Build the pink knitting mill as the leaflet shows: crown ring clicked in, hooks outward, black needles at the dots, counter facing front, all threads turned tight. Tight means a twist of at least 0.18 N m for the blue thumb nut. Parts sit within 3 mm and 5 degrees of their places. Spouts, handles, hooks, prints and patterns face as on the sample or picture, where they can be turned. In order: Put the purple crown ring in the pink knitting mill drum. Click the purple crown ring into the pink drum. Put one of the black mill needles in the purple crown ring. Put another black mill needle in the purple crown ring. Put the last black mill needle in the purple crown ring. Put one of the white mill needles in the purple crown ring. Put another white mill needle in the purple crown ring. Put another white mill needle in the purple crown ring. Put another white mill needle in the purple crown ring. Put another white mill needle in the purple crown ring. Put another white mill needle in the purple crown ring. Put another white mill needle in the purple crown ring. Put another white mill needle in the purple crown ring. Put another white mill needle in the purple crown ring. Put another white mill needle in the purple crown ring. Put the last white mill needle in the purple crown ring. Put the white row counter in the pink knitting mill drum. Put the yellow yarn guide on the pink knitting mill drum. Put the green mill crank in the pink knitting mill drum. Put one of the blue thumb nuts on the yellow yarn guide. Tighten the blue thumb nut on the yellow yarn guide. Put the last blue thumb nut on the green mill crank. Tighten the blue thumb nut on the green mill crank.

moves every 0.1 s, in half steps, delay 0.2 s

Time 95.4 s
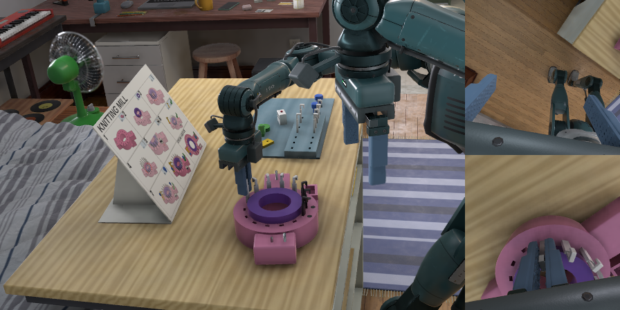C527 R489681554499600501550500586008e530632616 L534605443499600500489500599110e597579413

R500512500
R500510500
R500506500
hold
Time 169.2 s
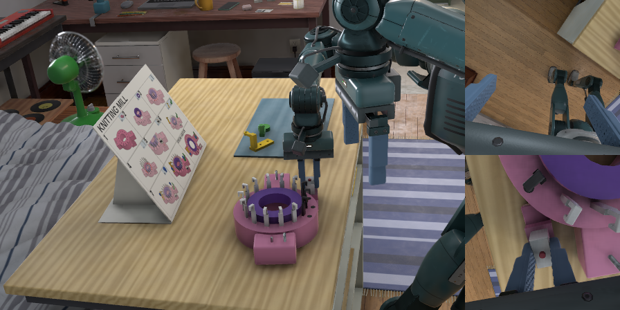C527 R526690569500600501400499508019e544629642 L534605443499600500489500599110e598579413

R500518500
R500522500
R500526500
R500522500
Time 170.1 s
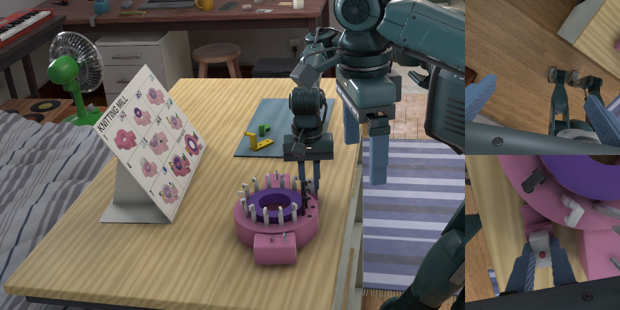C527 R526690569500600500400500508019e545630642 L534605443499600500489500599110e598579413

R500500500500500500500
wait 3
R500500500500500500519
hold
hold
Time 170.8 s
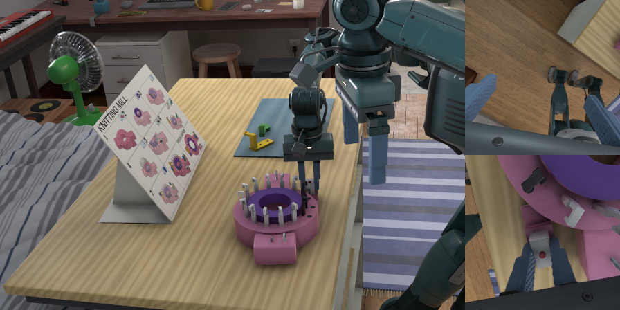C527 R526690569500600500400500508020e545630642 L534605443499600500489500599110e597579413

hold
hold
hold
R500484500500500500490
R500466503500498500500
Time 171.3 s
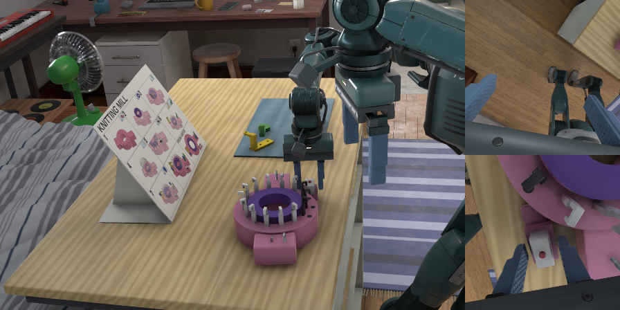C527 R526690569500600500400500508038e545630642 L534605443499600500489500599110e597579413

R493446520500492500500
R484436545500484500500
R471450571500476500500
R462472590500470500500
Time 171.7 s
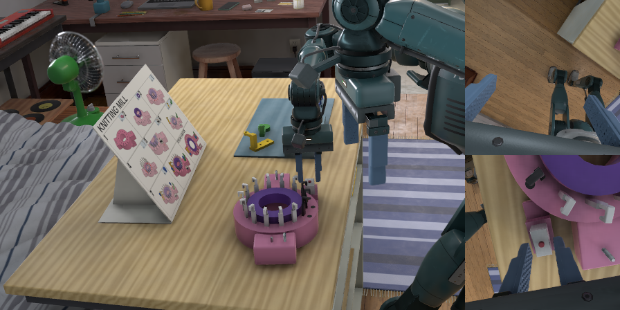C527 R525684571500600500400500505028e546627643 L534605443499600500489500599110e598579413

R456488600500470500500
R456494600500470500500
R454494602503468500500
R456494600503468500500
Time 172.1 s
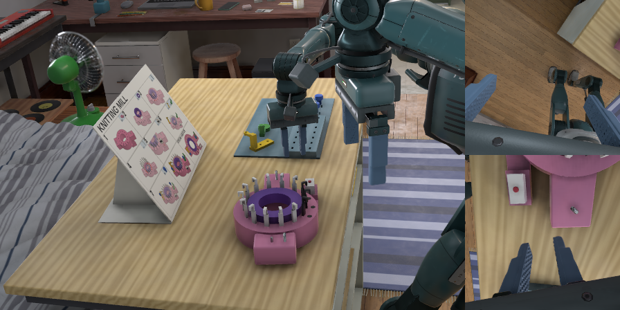C527 R518676589500600500401500486028e556623653 L534605443499600500489500599110e598579413

R454496602500470500500
R454496602500470500500
R454496599501468501500
R454500599501468501500
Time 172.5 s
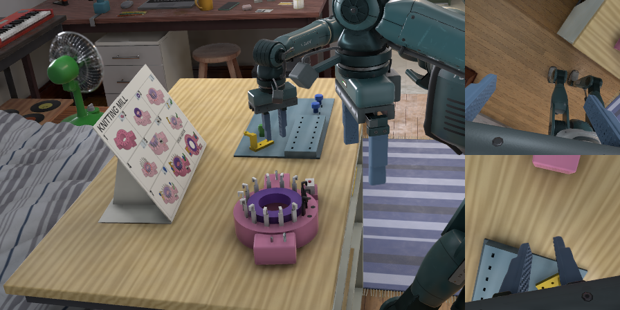C527 R507675613500600500408500461028e567622660 L534605443499600500489500599110e598579413

R458516591500470500500e503496503
R462530581500472500500
R474536552501482501500
R488536519501492501500
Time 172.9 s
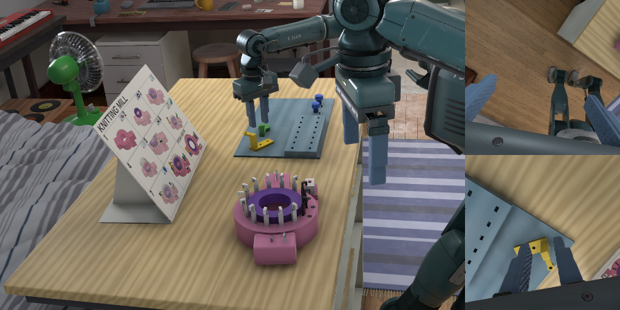C527 R498676632500600500417500444028e568622661 L534605443499600500489500599110e598579413

R497522503
hold
hold
hold
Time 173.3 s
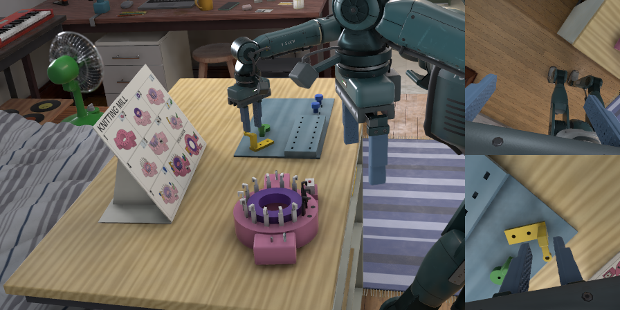C527 R495682639500600500423500437028e567623660 L534605443499600500489500599110e597579413

hold
R499510499
R499522499
R500532500
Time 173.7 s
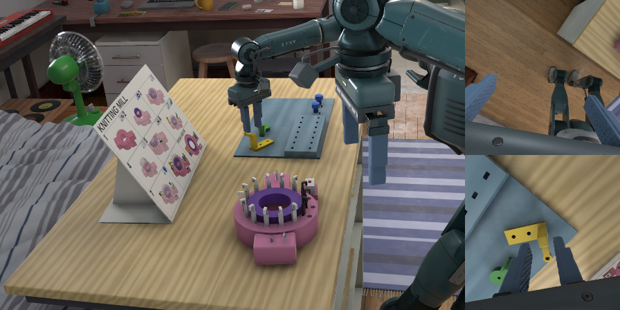C527 R495683639500600500423500437028e567623660 L534605443499600500489500599110e597579414

R500536500
R500532500
R500524500
R500512500
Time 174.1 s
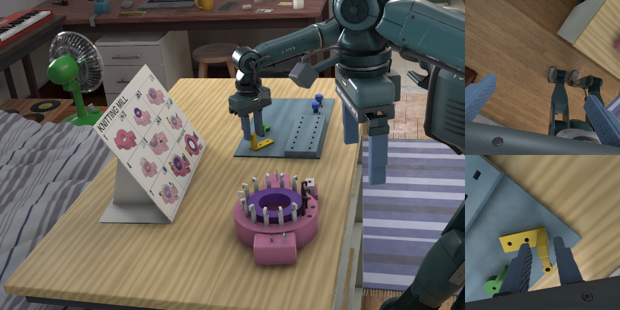C527 R495689639500600500423500437028e567624660 L534605443499600500489500599110e597579413

hold
R500500500501500499500
hold
hold
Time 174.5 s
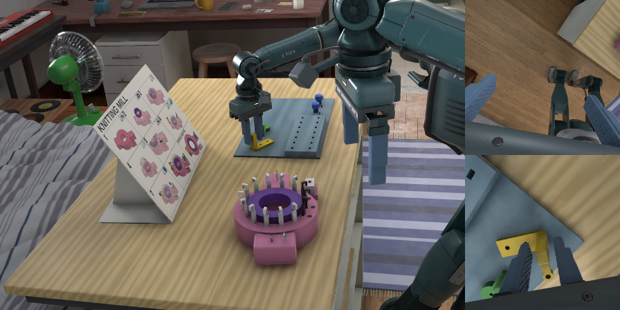C527 R495692639500600500423500437028e566625660 L534605443499600500489500599110e597579413

R500500500500500500472
hold
hold
hold
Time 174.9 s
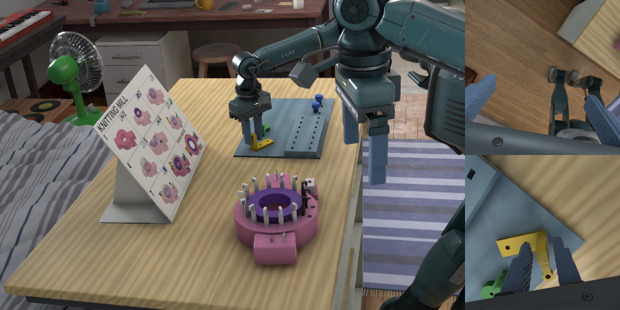C527 R495692639500600501423501437017e566625659 L534605443499600500489500599110e597579413

hold
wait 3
R500486500
R501470496
R500448479500506500500
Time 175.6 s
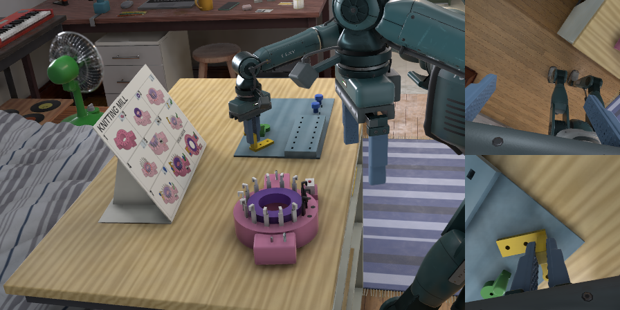C527 R495692639500600501423501437012e566625659 L534605443499600500489500599110e597579413

R501432457500512500500
R502434432500514500500
R502444413500516500500
R501458404500518500500
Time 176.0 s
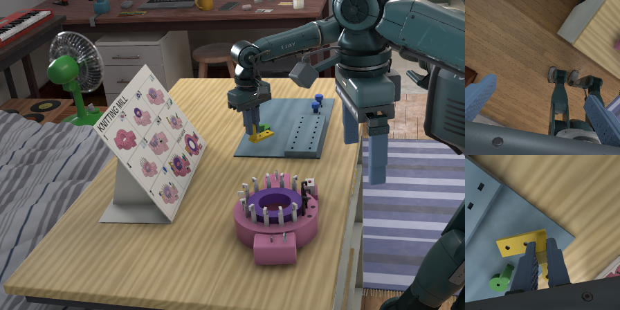C527 R495680632500600501419501441012e565623659 L534605443499600500489500599110e597579413

R500468398500518500500e455488473
R502476397500518500500
R501480394500518500500
R500484392499518499500
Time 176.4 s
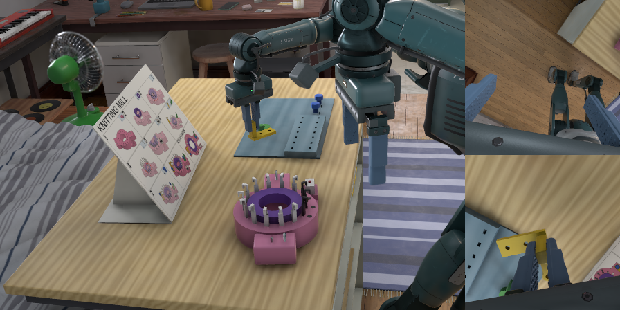C527 R495672614500600501413500451012e558621655 L534605443499600500489500599110e597579414

R501484391497518500500
R501484394499518501500
R500484392500520500500
R499484394500520500500
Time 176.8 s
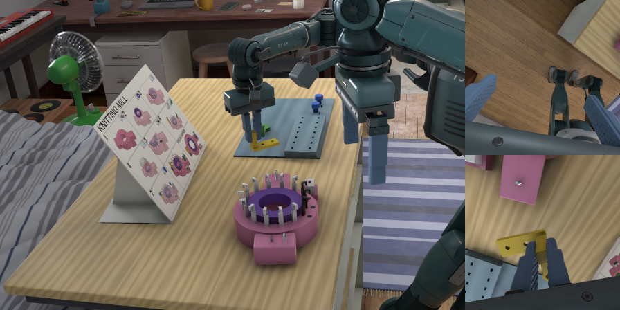C527 R496667588500600501406500465012e544620642 L534605443499600500489500599110e597579414

R500484392500518500500
R501484394499518501500
R500484395499518501500
R500484392499518501500
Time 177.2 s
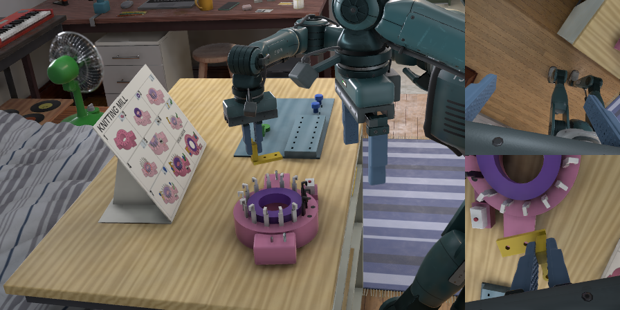C527 R496664565500600501402500478012e533619626 L534605443499600500489500599110e597579414

R500486392500518500500e470482408
R500490392500518500500
R500498395499518501500
R499514397499518501500
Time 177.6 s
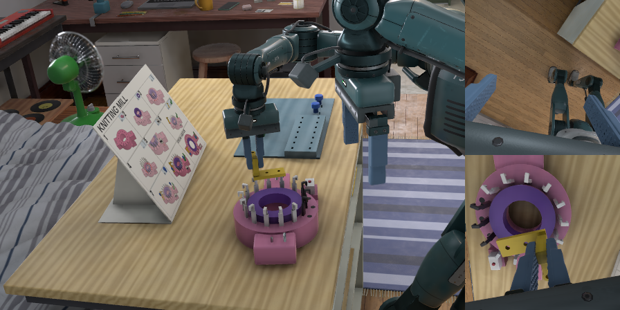C527 R496660541500600501400500492012e526615606 L534605443499600500489500599110e598578413

R498528401499516501500
R499550426500514500500
R499564456500510500500
R498556482
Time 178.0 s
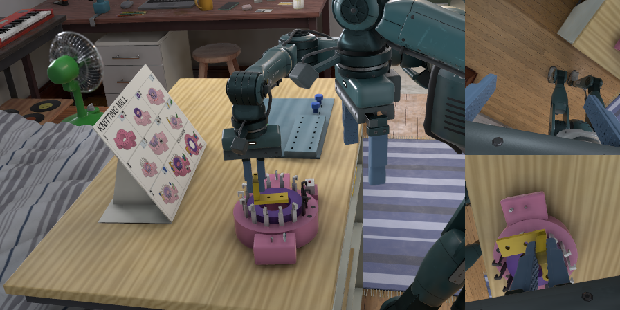C527 R496664520500600501400500504012e525617587 L534605443499600500489500599110e598579413

R497536495497502500500
R500516500
hold
hold
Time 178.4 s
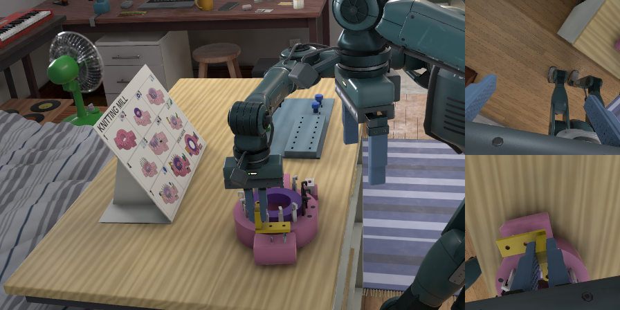C527 R495674516500600501400500508012e525622584 L534605443499600500489500599110e598579413

hold
R499500501
R497504500
R497508500
R500510500
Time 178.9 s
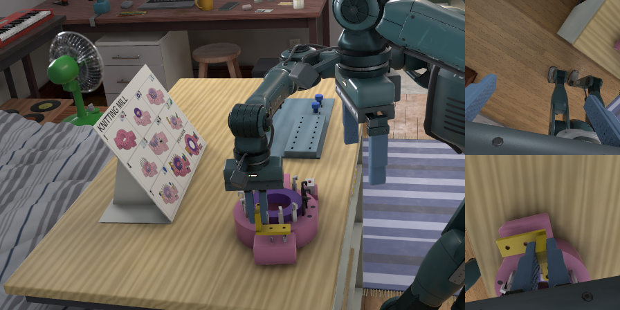C527 R495675516500600500400500509012e525622585 L534605443499600500489500599110e598579413

R501510499
R500512500
R500514500
R500516500
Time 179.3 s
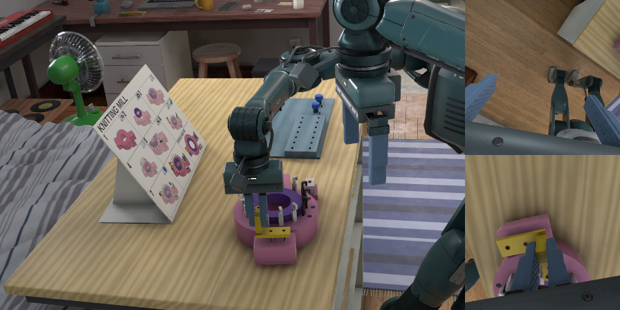C527 R495677516500600500400500508012e525623585 L534605443499600500489500599110e598579413

R500498500
hold
hold
hold
